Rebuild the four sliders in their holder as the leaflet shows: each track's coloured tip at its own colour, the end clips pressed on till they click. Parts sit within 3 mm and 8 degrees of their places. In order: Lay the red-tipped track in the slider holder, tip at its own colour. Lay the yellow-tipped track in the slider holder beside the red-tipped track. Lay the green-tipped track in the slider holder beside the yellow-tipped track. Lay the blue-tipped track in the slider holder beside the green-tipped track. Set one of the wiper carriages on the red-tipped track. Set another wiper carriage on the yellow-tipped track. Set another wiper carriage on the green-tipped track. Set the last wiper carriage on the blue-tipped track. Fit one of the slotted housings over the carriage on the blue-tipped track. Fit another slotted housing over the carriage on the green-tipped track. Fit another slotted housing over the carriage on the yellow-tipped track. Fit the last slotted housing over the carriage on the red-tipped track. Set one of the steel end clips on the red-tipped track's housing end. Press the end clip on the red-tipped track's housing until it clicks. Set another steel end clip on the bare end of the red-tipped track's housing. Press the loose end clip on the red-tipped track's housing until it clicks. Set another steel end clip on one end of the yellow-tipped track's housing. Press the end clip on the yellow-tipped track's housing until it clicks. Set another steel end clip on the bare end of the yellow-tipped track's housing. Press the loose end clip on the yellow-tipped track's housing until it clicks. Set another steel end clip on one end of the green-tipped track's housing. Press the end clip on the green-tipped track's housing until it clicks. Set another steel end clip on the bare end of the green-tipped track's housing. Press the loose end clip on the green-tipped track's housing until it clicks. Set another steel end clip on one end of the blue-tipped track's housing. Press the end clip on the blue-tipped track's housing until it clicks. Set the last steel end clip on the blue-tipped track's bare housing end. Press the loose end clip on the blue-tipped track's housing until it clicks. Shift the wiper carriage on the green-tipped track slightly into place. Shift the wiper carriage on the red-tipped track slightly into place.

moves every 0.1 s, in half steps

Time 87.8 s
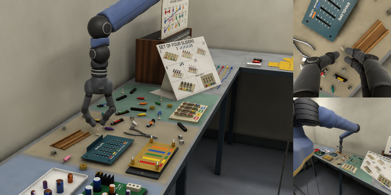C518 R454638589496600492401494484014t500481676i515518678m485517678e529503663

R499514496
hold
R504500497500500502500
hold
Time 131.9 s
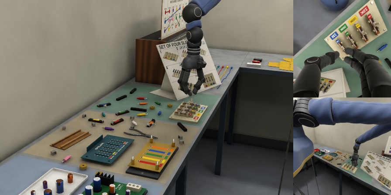C518 R554631672500600500412500453014t500481677i515517678m485517678e623484731

Rt500471507i500534507m500534507
Rt500443503i500557503m500554503
Rt500443497i500559496m500555497
Rt500457493i500541493m500542493
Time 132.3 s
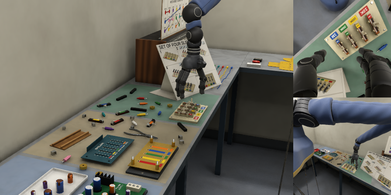C518 R554631672500600500412500453118t500429682i515571684m485568684e623484731

Rt500478494
hold
hold
R499498494t500504500i500497500m500496500
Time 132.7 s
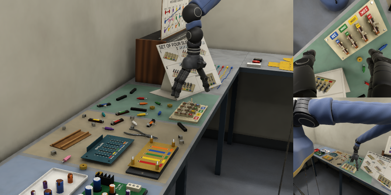C518 R554631672500600500412500453152t500407677i515590678m485590678e623484731

R498498488t500513500i500488500m500488500
R498498484
R497498482500502500500t500510499i500490499m500490499
R497498480500504500500t500507499i500490499m500490499
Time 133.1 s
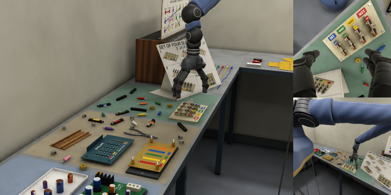C518 R553631670500600500412500453136t500420677i515578679m485578679e621485730

R497498478502506500500t500506500i500489500m500489500
R495500477502506500500t500506500i500488500m500488500
R494500473500506500500t500507500i500488500m500488500
R491500469500508500500t500508500i500488500m500488500
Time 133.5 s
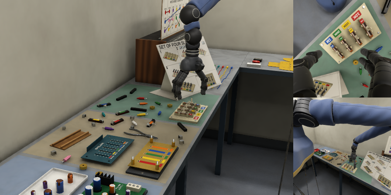C518 R552632665500600500410500457111t500429677i515563678m485563678e617487729

R491500467500510500500t500508500i500488500m500488500
R491500465500512500500t500508500i500488500m500488500
R491500463500512500500t500509500i500488495m500488495
R490500459500514500500t500509500i500488490m500488490
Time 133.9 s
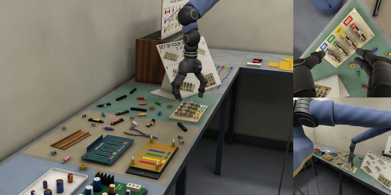C518 R550632659500600500407500464089t500438677i515550678m485550678e611491728

R489502455500516500500t500510500i500487483m500486483
R487502453500516502500t500509500i500488487m500489487
R487502453500518502500t500511493i500489492m500490492
R489502455500518500500t500512488i500490498m500490498
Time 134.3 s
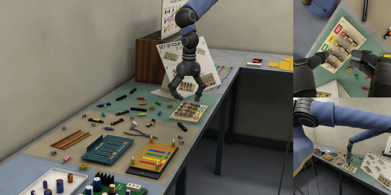C518 R546633649499600500403499476057t500452675i515531661m485531660e603495725

R489502453500518500500t500512484i500494499m500495499
R487500453500518500500t500512488i500495500m500495500
R485500454500518500500t500509493i500496500m500495500e459514482
R485502456500518500500t500507498m500496500e459514480
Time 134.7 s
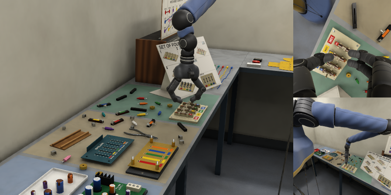C518 R543634639500600500401500490034t500468659i515524660m485524660e595500721

R487502455500518500500t500505500
R491504455500516500500t500505500i500499500
R490504459500514500500t500503500
R490508461500512500500t500503499i500498499m500498499
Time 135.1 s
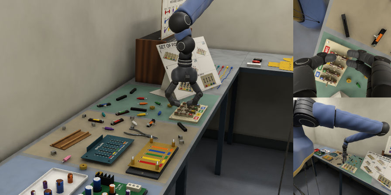C518 R540635631500600500400500502026t500474658i515522660m485522660e587504717

R491508463500512500500t500501500i500499500m500499500
R493510467500512500500t500502500i500498500m500498500
R494512471500510500500t500502501i500501501m500501501
R494514475500508500500
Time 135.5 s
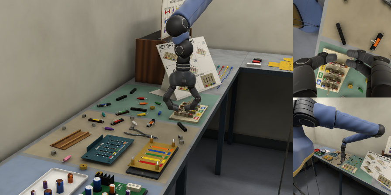C518 R538638624500600500400500510022t500476658i515521660m485521660e581508713

R495516479500506502500t500501500i500501500
R495516482500506502500
R498516488
R501514490500502500500
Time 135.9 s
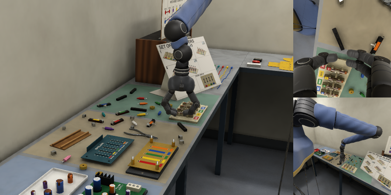C518 R537642620500600500401500514022t500477659i515521660m485522660e577512710

R501514492
R501512496
R502510498
R502506498
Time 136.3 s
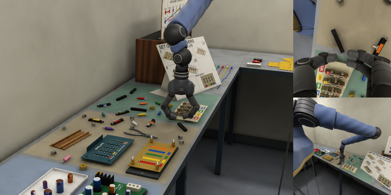C518 R536646620500600500401500514022t500477658i515521660m485522660e576514709

R502504498
hold
hold
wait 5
R502500498
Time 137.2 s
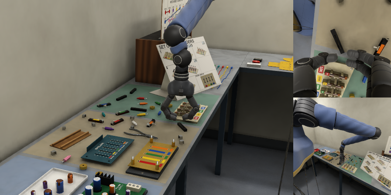C518 R536646619500600500401500514022t500477658i515521660m485522660e576514709

R502504498
R502508498
R502508500500498500500
R502510500
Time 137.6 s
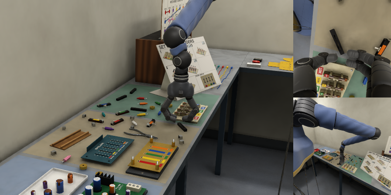C518 R536648619500600500401500514022t500477658i515521660m485522660e576515709

R502510500
R504508497
R504508497
R502508498
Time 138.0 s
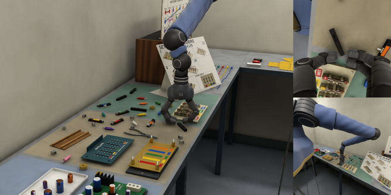C518 R536651620500600500401500514022t500477658i515521660m485522660e576516708

R502504498
R502502498
R502502498
R502504498
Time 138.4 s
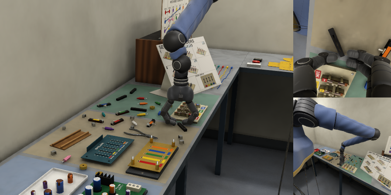C518 R536652620500600500401500513022t500477658i515521660m485521660e576517708

R502496498
hold
hold
hold
hold
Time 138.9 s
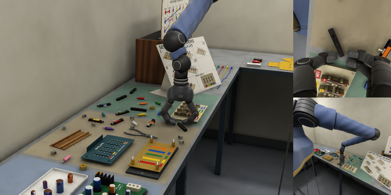C518 R536652619500600500401500513022t500477658i515521660m485522660e576517708

hold
Rt500501500m500499500
R504498497t500505500i500495500m500495500
hold
Rt500504500i500495500m500495500
Rt500503500i500495500m500495500
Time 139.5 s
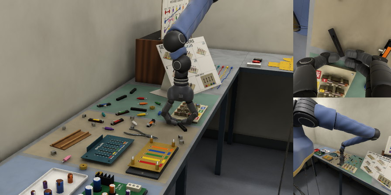C518 R536652619500600500401500513012t500482658i515516660m485517660e576517708

Rt500503500i500495500m500495500
Rt500503500i500495500m500495500
Rt500504500i500495500m500495500
Rt500499500i500501500m500495500
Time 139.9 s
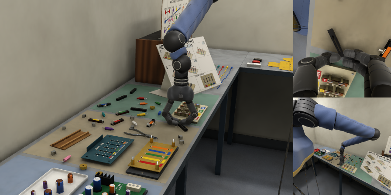C518 R536652619500600500401500513005t500484659i515513661m485511660e576517708

R502498500m500495500
Rt500502498i500498498m500500499
Rt500504498i500496499m500500499
Ri500496499m500500499
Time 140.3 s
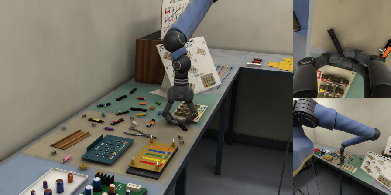C518 R536652620500600500401500513004t500484658i515513660m485509659e576517708

Ri500496499
Ri500495498
Rt500504498
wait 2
R502488498
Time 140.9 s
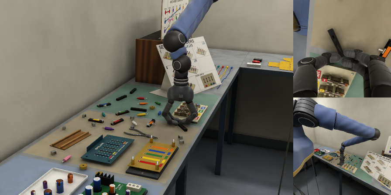C518 R536652620500600500401500513004t500485658i515513660m485508659e576517708

R502472498
R503452506500494500500
R507436517502484500500
R510434543500472500500
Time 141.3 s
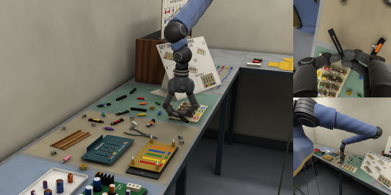C518 R537642622500600500400500506004t500485658i515513660m485508659e578512710

R517444572500460498500
R520460598500450498500
R520478612500442498500
R523492616498440498500
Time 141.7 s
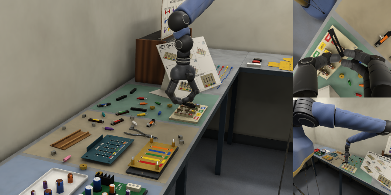C518 R540635640501600500404501474004t500485658i515513660m485508659e594501721

R523494616498440498500
R522496610498446498500
R519496602498454498500
R519498586500464500500
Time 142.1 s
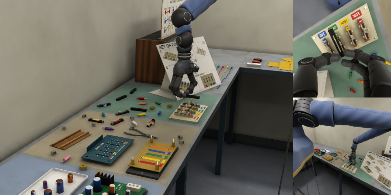C518 R545635666503600498423501436004t500485658i515513660m485508659e610492727

R514500571500474500500
R513506551500486500500
R509510533
R506508515
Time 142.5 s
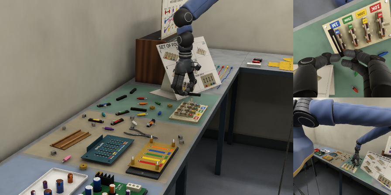C518 R547637676503600498429501429004t500485658i515513660m485508659e616488729

hold
R502498500
hold
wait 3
R498498488499502504500
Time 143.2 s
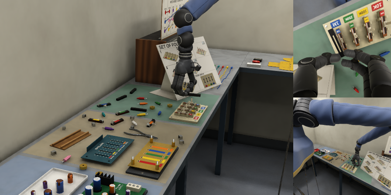C518 R547637677503600499429501430004t500485658i515513660m485508659e616488729

R495502480495504507500t500503499i500494497
R498510484493506507500
R501514494493506507500
R504514499
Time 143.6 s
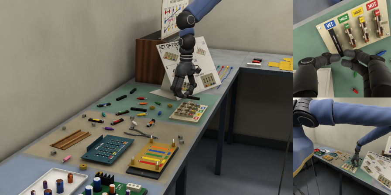C518 R546640674498600494426495433004t500485659i515513660m485508659e617487730

R502512500
R502510498
R502510498
R504510497500500502500
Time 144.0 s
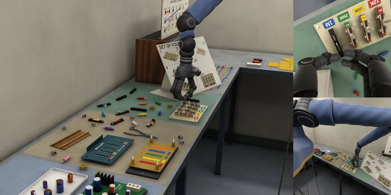C518 R546643674498600494426494433004t500485659i515513660m485508659e616488729

R504510497
R504508497
R502506498
R502504498
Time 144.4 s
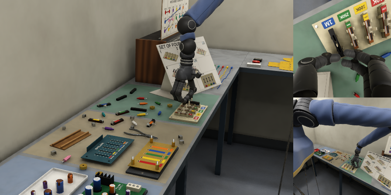C518 R546645674497600494426494433004t500485659i515513660m485508659e616489729

hold
hold
hold
Rt500502500i500497499
Rt500500499i500499500
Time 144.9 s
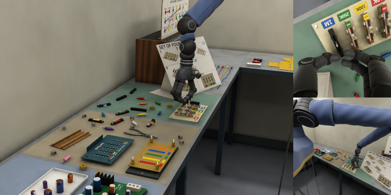C518 R546646674497600494426494433004t500485659i515513661m485508659e616489729

Rt500498500i500502500m500502500
Rt500497500i500503500m500503500
Rt500496500i500504500m500505500
Rt500496500i500504500m500508501
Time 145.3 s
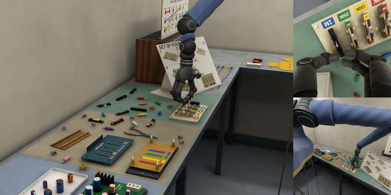C518 R546646674497600494426494433011t500481659i515516661m485512659e616489729

Rt500498500
Rm500505501
Ri500501499
hold
R502496500500498500500
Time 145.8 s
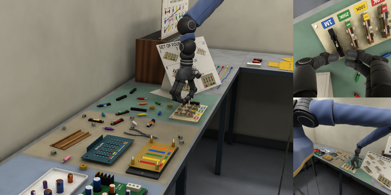C518 R546646674497600494426494433016t500480659i515518660m485518660e616489729

R502496498500494500500
R502494498500490500500
R502494498500486500500
R502494498500484500500
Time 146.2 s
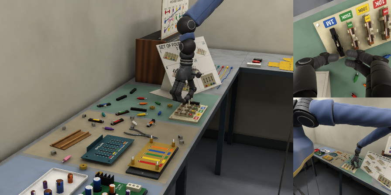C518 R546645674497600494431494428016t500480659i515519660m485518660e616489729

R502494498500486500500
R502494498500492500500
hold
hold
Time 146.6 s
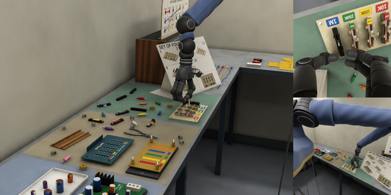C518 R546645674498600494436494423016t500480659i515519660m485518660e616489729

hold
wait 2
R502482498t500497500i500503500m500503500
R500464498500498500500
R488452500500496500500m500503500
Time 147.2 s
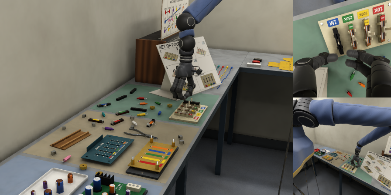C518 R545640674498600493437494423021t500477659i515521660m485520660e617488730

R470450502500490502500
R438468507502476502500
R411488511502460502500
R394500519504450501500
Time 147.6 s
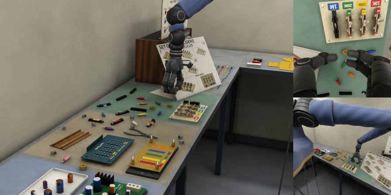C518 R531635676498600494455494411022t500477659i515521660m485522660e613490728

R396502533504444501500e434532479
R410500547505442503500e443520480
R416492563505436503500
R425494567505438503500
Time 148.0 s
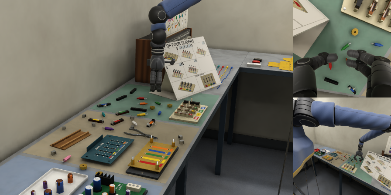C518 R511635688499600496496496400022t500477659i515522660m485522660e602494725

R433500564505440503500
R431502565505440503500
R427500567504440501500
R427498571504442501500
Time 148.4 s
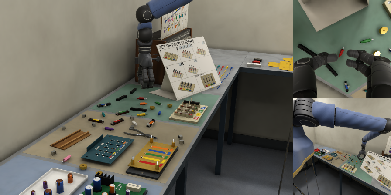C518 R496636702500600497539497408022t500477659i515522660m485522660e592498721

R428498577504442501500
R436506574504448501500
R443514565504458501500
R457524551505470503500e443522466
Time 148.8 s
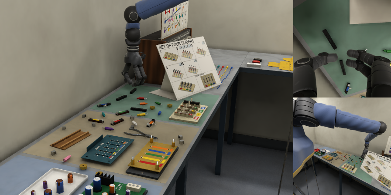C518 R482639717501600498568498427022t500477659i515522660m485522660e581502714

R471532535504480501500
R486532518504490501500
R497526505502496502500
R502512502
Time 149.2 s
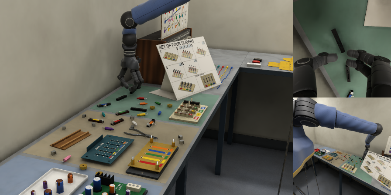C518 R479645721500600500573499432022t500477659i515522660m485522660e575505710

hold
hold
R504498497
hold
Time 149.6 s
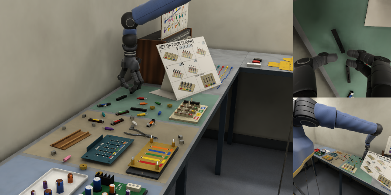C518 R479646721500600500573500432022t500477659i515522660m485522660e575505710

hold
hold
R504498497
R506500497
R506504497
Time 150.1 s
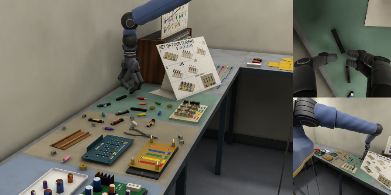C518 R479646721500600500573500432022t500477659i515522660m485522660e575506710

R504506497500498500500
R504506497
R502506498
R502506498
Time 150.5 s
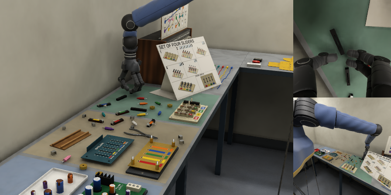C518 R480648721500600500574500432022t500477659i515522660m485522660e575507710

R502506498
R504506497
R504506497
R504504497
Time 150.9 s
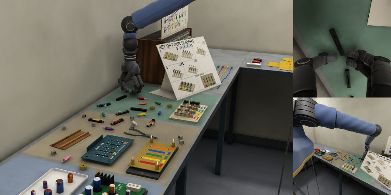C518 R479650721500600500574500432022t500477659i515522660m485522660e574508709

R504504497
R504502499
R502502500
R504496497
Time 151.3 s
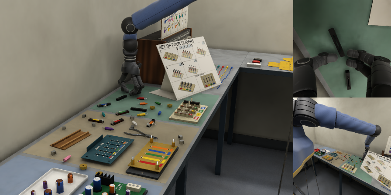C518 R479652721500600500574500432022t500477658i515522660m485522660e573508709

R504494497
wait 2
R502496498
hold
Rt500506500i500495500m500495500
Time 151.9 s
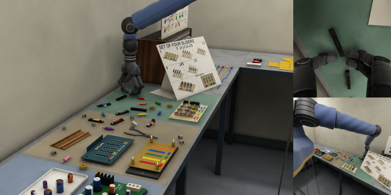C518 R479652721500600500574500432022t500477659i515521660m485522660e574508709

hold
Rt500506500i500495500m500495500
Ri500495500m500495500
Rt500503500i500495500m500495500
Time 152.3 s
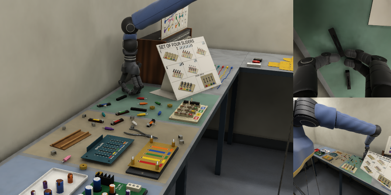C518 R479652721500600500574500432009t500483659i515515660m485515660e574508709

Rt500503500i500495500m500495500
Rt500504500i500495500m500495500
Rt500499500i500501500m500495500
Rt500500499i500499499m500499500
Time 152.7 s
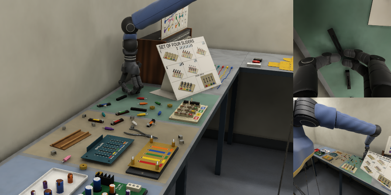C518 R479651721500600500574500432005t500484659i515514661m485509660e574508709

Rt500502498i500497498m500500499
Rt500504497i500496498m500499498
Rt500504498
Ri500496498
hold
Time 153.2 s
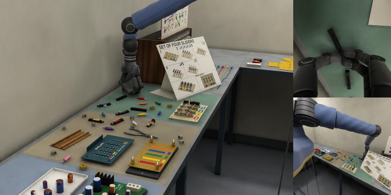C518 R480652721500600500574500432004t500485658i515513660m485509659e574508709

hold
R502480500i500495498
R504462497
R511444490500510500500
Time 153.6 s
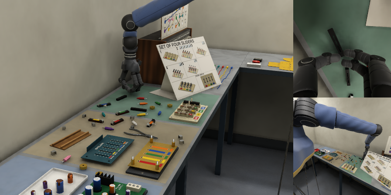C518 R480647721500600500573500432004t500485658i515513660m485509658e575507710

R521436479500522500500
R541438460500536500500
R560452439500548498500
R572472427500556498500
